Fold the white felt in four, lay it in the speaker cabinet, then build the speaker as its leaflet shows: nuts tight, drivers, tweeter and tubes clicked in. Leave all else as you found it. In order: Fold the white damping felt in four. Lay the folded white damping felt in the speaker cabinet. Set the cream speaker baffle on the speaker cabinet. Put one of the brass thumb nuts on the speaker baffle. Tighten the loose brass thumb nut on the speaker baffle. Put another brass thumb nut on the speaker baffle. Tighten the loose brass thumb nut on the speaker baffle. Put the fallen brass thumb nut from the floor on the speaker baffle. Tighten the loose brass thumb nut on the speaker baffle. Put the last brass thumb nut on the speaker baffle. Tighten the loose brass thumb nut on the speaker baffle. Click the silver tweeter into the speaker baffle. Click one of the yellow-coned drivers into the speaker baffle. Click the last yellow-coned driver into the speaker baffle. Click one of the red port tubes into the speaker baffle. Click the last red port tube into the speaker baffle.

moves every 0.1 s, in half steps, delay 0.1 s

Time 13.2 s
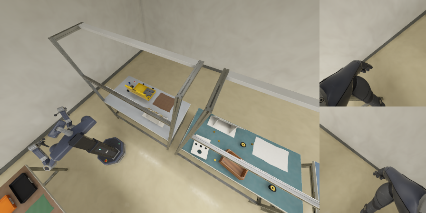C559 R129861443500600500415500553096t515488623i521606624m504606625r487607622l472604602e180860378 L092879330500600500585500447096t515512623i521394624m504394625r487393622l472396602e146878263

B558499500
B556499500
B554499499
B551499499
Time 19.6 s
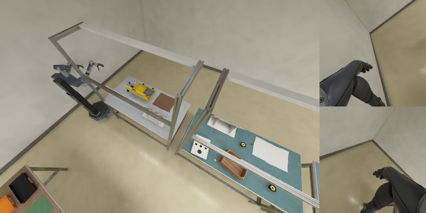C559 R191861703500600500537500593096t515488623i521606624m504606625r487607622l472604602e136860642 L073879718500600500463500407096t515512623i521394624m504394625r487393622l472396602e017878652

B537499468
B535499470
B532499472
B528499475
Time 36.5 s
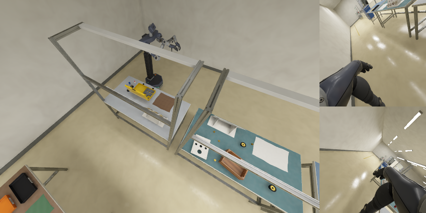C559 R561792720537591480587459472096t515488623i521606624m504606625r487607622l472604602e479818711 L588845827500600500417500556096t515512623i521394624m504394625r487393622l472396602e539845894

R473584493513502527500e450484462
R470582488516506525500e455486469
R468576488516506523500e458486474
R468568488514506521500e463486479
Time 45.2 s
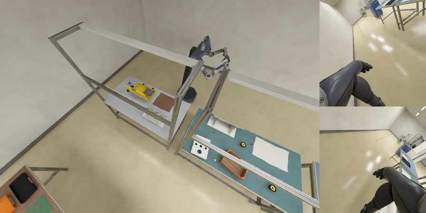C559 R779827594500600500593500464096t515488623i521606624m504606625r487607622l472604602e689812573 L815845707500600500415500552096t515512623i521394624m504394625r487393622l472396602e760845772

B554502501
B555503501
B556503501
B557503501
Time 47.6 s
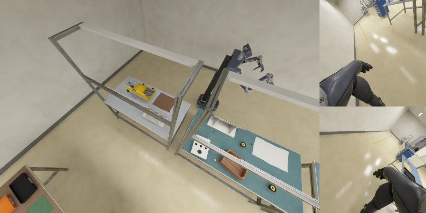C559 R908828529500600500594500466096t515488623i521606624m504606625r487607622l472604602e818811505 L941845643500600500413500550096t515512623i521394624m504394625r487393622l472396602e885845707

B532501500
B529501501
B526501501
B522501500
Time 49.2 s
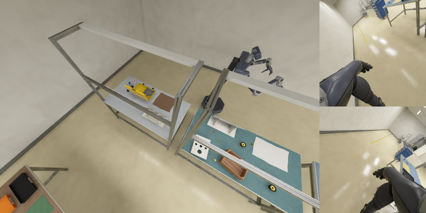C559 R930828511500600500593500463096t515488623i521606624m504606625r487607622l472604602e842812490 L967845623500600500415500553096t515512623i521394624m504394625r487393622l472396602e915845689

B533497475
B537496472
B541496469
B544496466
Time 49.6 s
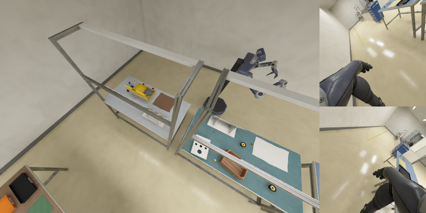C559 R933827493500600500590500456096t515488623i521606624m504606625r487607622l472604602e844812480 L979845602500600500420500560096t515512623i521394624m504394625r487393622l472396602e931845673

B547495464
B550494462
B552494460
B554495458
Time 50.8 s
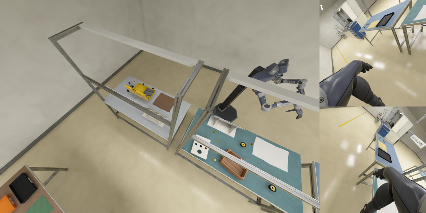C559 R930828408500600500567500426096t515488623i521606624m504606625r487607622l472604602e842812430 L999845492500600500448500585096t515512623i521394624m504394625r487393622l472396602e994845578

B553494460
B551495461
B548495463
B545495466
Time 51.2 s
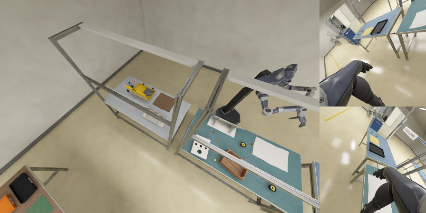C559 R922828382500600500557500418096t515488623i521606624m504606625r487607622l472604602e837811414 L999845455500600500459500591096t515512623i521394624m504394625r487393622l472396602e999845542

B542496469
B538497471
B534497473
B530497477
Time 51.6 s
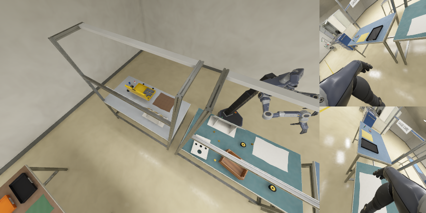C559 R914828362500600500549500413096t515488623i521606624m504606625r487607622l472604602e832811402 L999845427500600500467500594096t515512623i521394624m504394625r487393622l472396602e999845513

B525497481
B521498484
B516499488
B511499492
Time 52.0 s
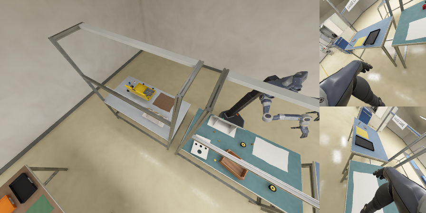C559 R908828351500600500544500410096t515488623i521606624m504606625r487607622l472604602e828811395 L999845410500600500473500596096t515512623i521394624m504394625r487393622l472396602e999845494

B506500495
hold
hold
hold
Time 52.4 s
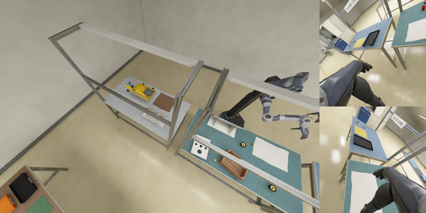C559 R907828349500600500543500410096t515488623i521606624m504606625r487607622l472604602e827811393 L999845406500600500474500597096t515512623i521394624m504394625r487393622l472396602e999845489

hold
hold
hold
Li499500500m500505500r500501500
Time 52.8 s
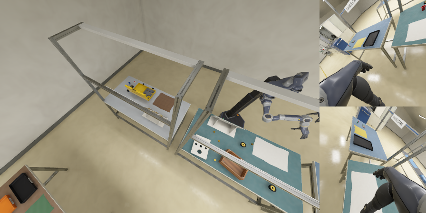C559 R907828349500600500543500410096t515488623i521606624m504606625r487607622l472604602e827811393 L999845406500600500474500597096t515512623i521394624m504394625r487393622l472396602e999845489

Li497500500m500529496r500518501l500505503
Li496500500m501554477r501548490l503533506
Li495500500m502553460r502563461l507560489
Lm502532455r502545449l507558460
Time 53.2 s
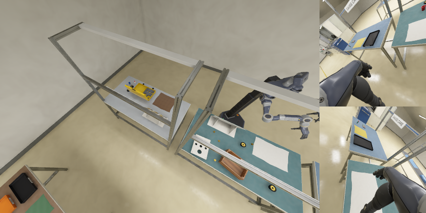C559 R907827349500600500543500410096t515488623i521606624m504606625r487607622l472604602e827811393 L999845407500600500474500597081t515512623i518395624m505436613r488428618l474416609e999845489

Lr501518457l502531454
Lm500501489l501506469
Lm500501496r501500493l501499491
Ll501500498
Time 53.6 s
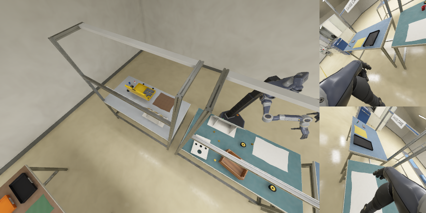C559 R907828349500600500543500410096t515488623i521606624m504606625r487607622l472604602e827811393 L999845406500600500474500596072t515512623i515395624m506456576r489459568l478461563e999845489

Ll501500498
Lr500500499
Rm500499500
Ri498500500m500488501r500494501l500499501 Ll500500499
Ri496500500m500457488r500467498l502482507
Ri495500500m501442464r502438474l505451500
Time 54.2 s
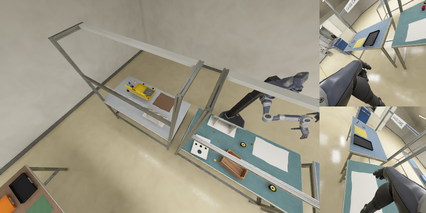C559 R907828349500600500543500410096t515488623i520606624m504599626r488603622l472603603e827811393 L999845406500600500474500597072t515512623i515395624m506457574r490460566l479461560e999845489

Rm502455454r502444453l507437474
Ri498500500m502479465r503468451l505456454
Rm501495485r502493471l503483458
Rm501498493r500499491l500499480
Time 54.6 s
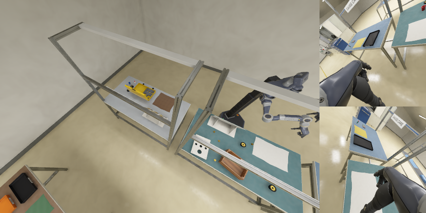C559 R907828349500600500543500410071t515488623i516604624m506544580r490540574l478538572e827811393 L999845407500600500474500597072t515512623i515395624m506457574r490460566l479461560e999845489

Rm500500495r500500498l501500496
Rr500501496l501501498
Rl501500498
Rr500500498
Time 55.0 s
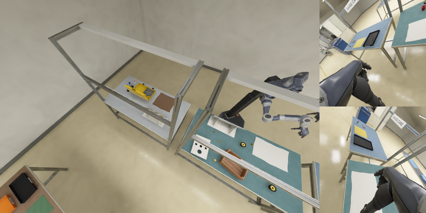C559 R907828349500600500543500410072t515488623i516605624m506544574r490540568l479539561e827811393 L999845406500600500474500597072t515512623i515395624m506457574r490460566l479461560e999845489

Rr500500499l500500499
hold
B503496500
B508490500
B515482499
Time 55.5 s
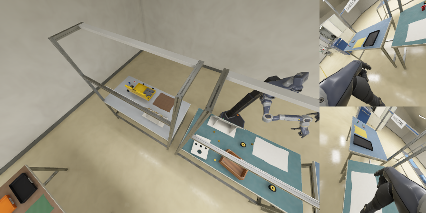C559 R907827349500600500543500410072t515488623i516605624m506544574r490540566l479539559e827811392 L999845406500600500474500597072t515512623i515395624m506457574r490460566l479461560e999845489

B521475499
B526468498
B530463498
B534458498
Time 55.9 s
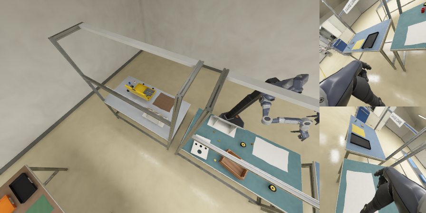C559 R898828338500600500543500410072t515488623i516605624m506544574r490540566l479539559e819812382 L999845395500600500474500597072t515512623i515395624m506457574r490460566l479461560e999845477

B538454498
B541451498
B542448498
B543447498
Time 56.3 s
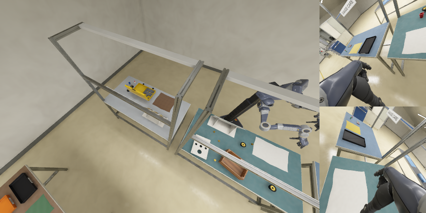C559 R882827317500600500542500409072t515488623i516605624m506544574r490540566l479539559e803812361 L986845374500600500475500597072t515512623i515395624m506457574r490460566l479461560e993845456

B544447498
B543448498
B541450498
B538453498
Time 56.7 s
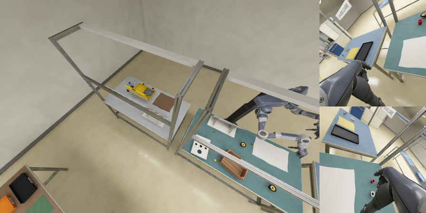C559 R863828292500600500542500409072t515488623i516605624m506544574r490540566l479539559e785811338 L968845348500600500475500597072t515512623i515395624m506457574r490460566l479461560e976845431

B535456498
B531461498
B527467498
B522474499
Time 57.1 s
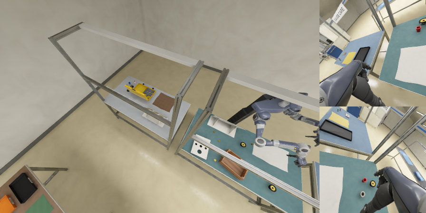C559 R847828272500600500541500409072t515488623i516605624m506544574r490540566l479539559e769811318 L952845328500600500476500597072t515512623i515395624m506457574r490460566l479461560e961845411

B517480499
B511487499
hold
hold
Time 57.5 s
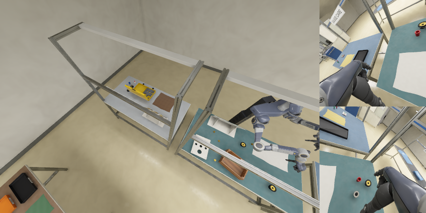C559 R840828262500600500541500409072t515488623i516605624m506544574r490540566l479539559e762811309 L944845317500600500476500597072t515512623i515395624m506457574r490460566l479461560e953845400

hold
hold
hold
hold
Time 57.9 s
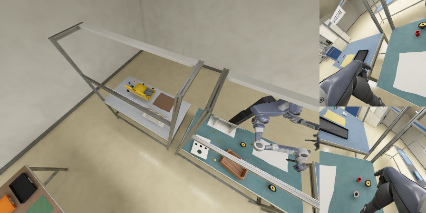C559 R841827264500600500541500409072t515488623i516605624m506544574r490540566l479539559e762811309 L945845318500600500476500597072t515512623i515395624m506457574r490460566l479461560e953845400

hold
hold
hold
hold
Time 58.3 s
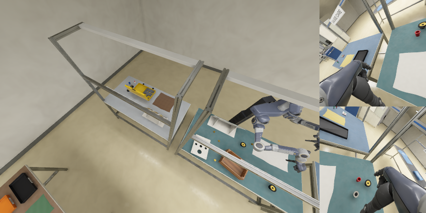C559 R840828263500600500541500409072t515488623i516605624m506544574r490540566l479539559e762811309 L945845317500600500476500597072t515512623i515395624m506457574r490460566l479461560e953845400

hold
hold
hold
hold
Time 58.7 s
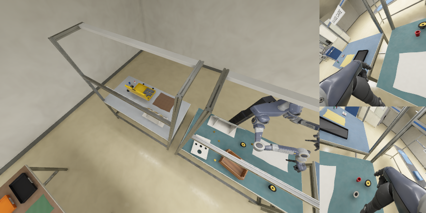C559 R840828263500600500541500409072t515488623i516605624m506544574r490540566l479539559e762811309 L945845318500600500476500597072t515512623i515395624m506457574r490460566l479461560e953845400

hold
R507520507500494500500t500505501i500495501 L489508506500514500500t500495502i500511502
R516544511500490500500t500512501i500489501 L480520509500528500500t500488502i500517502
R525566517500484500500i500488501 L478526508500534500500t500489501i500516501
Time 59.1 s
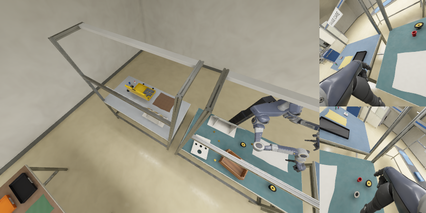C559 R841831264500600500543500410067t515491624i516602625m506544574r490540566l479539559e762813309 L943847318500600500483500599066t515510624i515401625m506457574r490460566l479461560e953845401

R533578520500480500500t500513500i500487500 L476526508498536500500t500488500i500511500
R538588523500478500500t500513500i500487500e506550509 L474526509500536500500t500491500i500511500
R538590523498476500500t500514500i500488500e506548511 L473524511500536500500t500489500i500505500
R538592523498476498500t500511500i500490500m500500499r500500499e508550514 L474524509500538500500t500489500i500504500
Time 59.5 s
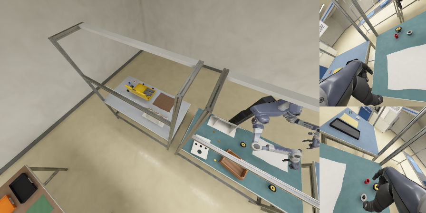C559 R849848268499600500557500418042t515507624i516585625m506544574r490540566l479539559e763823310 L938853320500600500510500599043t515495625i515418626m506457574r490460566l479461560e950850404

R538592523500476498500t500502500i500497500m500499500r500499500e512550514 L474526509500538500500t500496500i500504500
R538592523500476500500t500507500i500492500m500500499r500500499e516546513 L474524509500536500500t500486499i501518498m500500498r500500498l500499498
R538592523500478500500t501519497i501481497m500500497r500500497l500500498e518544513 L473524511500536500500t500501500i500501500m500499500r500501500l500499500
R538594523500478500500t500502500i500497500m500501500r500501500l500501500e517544515 L473524511500536500500t501486498i501510498m500500499r500500499l500500499
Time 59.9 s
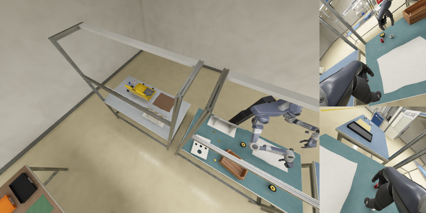C559 R858869272499600500571500429029t515516624i516576625m506543574r490540566l479539559e766833313 L933858321500600500538500593026t515483625i516429625m506457573r490460565l479461559e947853405

R535594521498476500500t499495500i499507500m500500501r500500501l500500501e519542516 L474526509500536500500t500504500i500491501m500500501r500500501l500500501
R533594520498476498500t499489501e519538516 L474526509500536500500
R529594520500478498500m500500501e520534514 L474524509500536500500i499492501m500500501
R521586516500486498500e520530514 L474524509500536500500
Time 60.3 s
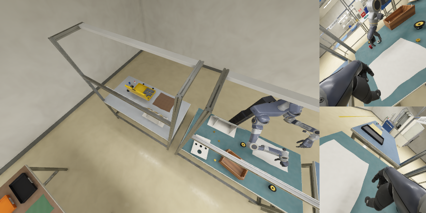C559 R866890277500600500582500443030t515515624i515578625m506544574r490540566l479539560e770842316 L928864323500600500562500579030t515484624i516422626m506457574r490460566l478461560e946855406

R514574511 L474524509500536500500
R505556505 L473524511500536500500
R499540504 L472524511500536500500
R498520502 L474524509500536500500
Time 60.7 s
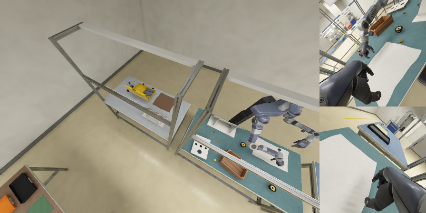C559 R869905278500600500585500447032t515514624i515579625m506544574r490540566l479539560e773848320 L922870325500600500581500559032t515486624i515421626m506457574r490460566l478461560e945856404

R498506502500500500500 L474526509500536500500e505496487
L474526509500536500500
L474524509500536500500
L474524509500536500500
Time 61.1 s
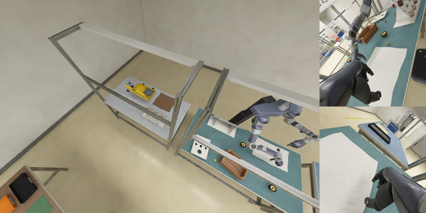C559 R869907278500600500585500447032t515514624i515579625m506544574r490540566l479539560e774850320 L917876327500600500594500535032t515486624i515421626m506457574r490460566l478461560e945856402

L474526509500536500500
L476526510500536500500
L476526510502538500500
L476526508500536500500e504490476
